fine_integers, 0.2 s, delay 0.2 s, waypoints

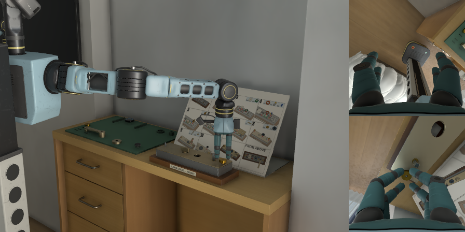R 231 -731 90, 0 0 -100, 94 33 0, 9, tips 19 -13 131, 19 12 131, -19 12 131, -19 -12 131. L 299 300 257, 0 0 -100, 39 -92 0, 112, tips 19 66 131, 19 -66 131, -19 -66 131, -19 66 131. Base. Camera -1067 -1218 613, 85 44 -27, 46 -89 0
23051,-73119,9022,18165,25582,-3,892,1893,-1263,13097,1857,1248,13102,-1857,1239,13127,-1857,-1247,13102,29878,30019,25681,-30781,-6212,-33,11170,1857,6609,13105,1857,-6607,13105,-1857,-6607,13105,-1857,6612,13102,0,0,0

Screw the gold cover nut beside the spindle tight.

23076,-73156,9106,1543,31362,-106,916,1894,-1281,13103,1857,1268,13157,-1857,1297,13159,-1857,-1213,13127,29868,30067,25669,-30809,-6045,93,11170,1857,6610,13104,1857,-6607,13105,-1857,-6607,13105,-1857,6613,13102,17,22,3
